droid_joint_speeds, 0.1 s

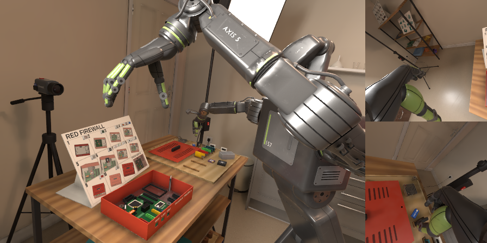R joints 98 120 -110 83 52 -60 69, 124 -795 112, -1 0 -100, -5 -100 0, 26, tips 14 19 125, 15 75 126, 7 44 74, -10 40 66, -22 40 59. L joints 111 23 -70 72 71 -98 45, 578 120 478, 0 0 -100, -100 0 0, 96, tips 15 12 123, 21 -106 124, 4 -106 125, -13 -107 122, -28 -104 102. Torso joints 444. Base. Camera 610 605 568, -26 -93 -25, -97 24 11

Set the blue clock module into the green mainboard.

[0.28, -0.16, -0.50, -0.46, -0.02, 0.21, 0.22, 0.73, 0.000, 0.000, 0.000, 0.000, 0.000, 0.000, 0.000, 0.000, 0.000, 0.000, 0.000, 0.000, 0.000, 0.000, 0.000, 0.02, 0.00, 0.00, -0.02, 0.01, -0.01, -0.02, 0.00, 0.000, 0.000, 0.000, 0.000, 0.000, 0.000, 0.000, 0.000, 0.000, 0.000, 0.000, 0.000, 0.000, 0.000, 0.000, -0.009, 0.000, 0.000, 0.00]
